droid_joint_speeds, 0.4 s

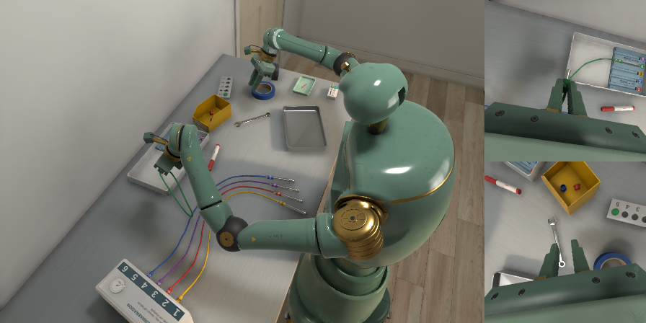R joints 61 66 -34 91 118 -104 7, 553 -421 159, 32 28 -91, 66 -75 0, 22. L joints 77 12 -40 79 75 -123 -106, 680 121 196, 50 -5 -86, -10 -100 0, 10. Torso joints 259. Base. Camera 209 693 1054, 22 -61 -77, -95 -33 -1

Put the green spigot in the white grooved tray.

[0.00, 0.00, 0.00, 0.01, 0.00, 0.00, 0.00, 0.80, 0.00, 0.00, 0.00, 0.01, 0.00, 0.00, 0.00, 1.00, 0.000, 0.032, 0.083, -0.387]
